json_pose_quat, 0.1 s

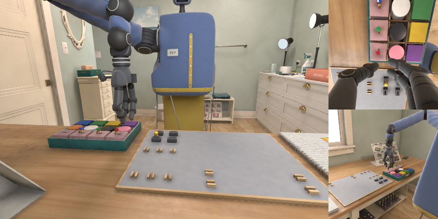R 651 -178 872, 1 0 -100, -100 1 -1, 21, tips 0 -23 177, 15 21 178, -15 21 178. Base. Camera 1246 64 1059, -95 -16 -26, -15 99 -2
{"arm": {"position": [0.651, -0.178, 0.872], "rotation": [0.003, -0.703, 0.711, -0.006], "gripper": 0.021, "thumb": [0.000, -0.023, 0.177], "index": [0.015, 0.021, 0.178], "middle": [-0.015, 0.021, 0.178]}, "base": [0.000, 0.000, 0.000]}

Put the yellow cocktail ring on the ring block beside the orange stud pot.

{"arm": {"position": [0.644, -0.127, 0.871], "rotation": [0.003, -0.710, 0.704, 0.001]}}
